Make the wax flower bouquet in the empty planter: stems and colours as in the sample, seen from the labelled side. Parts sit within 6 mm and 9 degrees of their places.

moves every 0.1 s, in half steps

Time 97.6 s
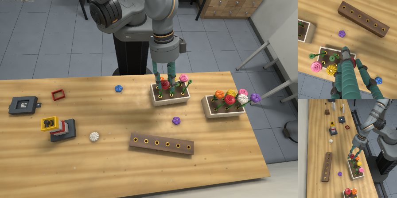C566 R530632327523592468455481413049e476535385

R500502500500500500512
hold
hold
hold
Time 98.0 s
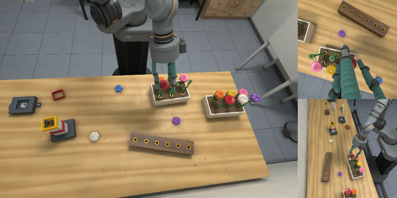C566 R530633327523592468455480413061e476535385

hold
hold
hold
hold
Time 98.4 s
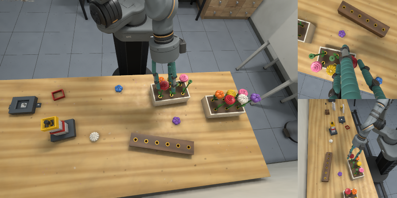C566 R530633327523592468455481413061e476535385

R490476502
R474456501500502500500
R443458480500514500500
R416472456498524500505
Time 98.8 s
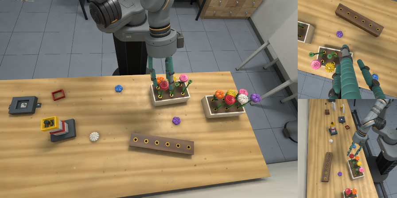C566 R524626325522592467452480415061e471534389

R403486440498530500500
R399496436496532500500
R399500436494532500500
R399500436494530500500e479510489
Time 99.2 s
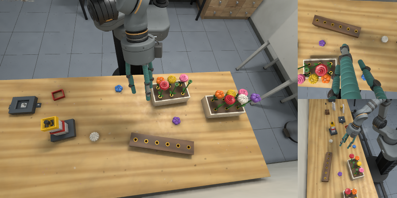C566 R502624312514591461434479428066e466534389

R399502434494528498500
R399504436494528498500
R401512436494524498500
R403524436494518500500
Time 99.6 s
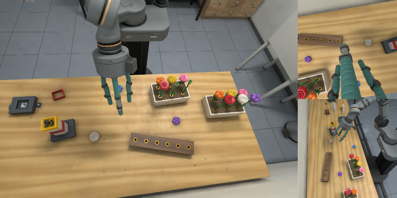C566 R480625299507589456420478443066e462537384

R407536440496512500500
R411548442
R420562445
R426572451
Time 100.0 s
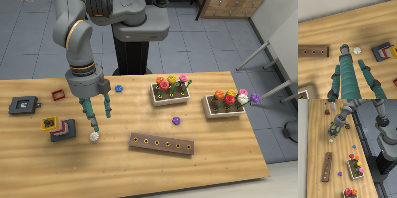C566 R461635286505589454418478448066e456543372

R438586459
R453596468
R471594479
R486584491
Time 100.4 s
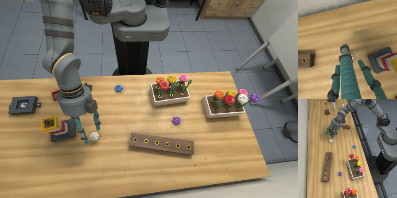C566 R450655279505589454418478448066e450554360

R496566496
R502546500
R504524500498500500500
R502508500
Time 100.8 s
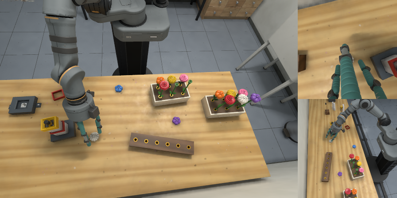C566 R449665279504588453418477448066e449560356

hold
hold
R502520496
R502538494
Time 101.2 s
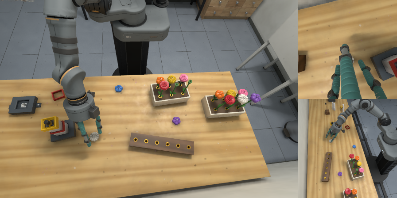C566 R449667279505588453417477448066e449562356

R502544494
R502536496
R502524498
R500512498500500500479
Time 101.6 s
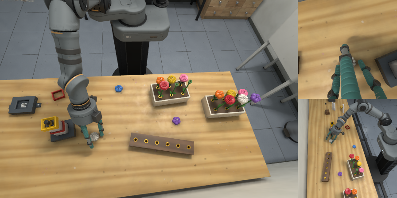C566 R450675277504588453418477448066e449568353

R500506498
hold
R500502500
hold
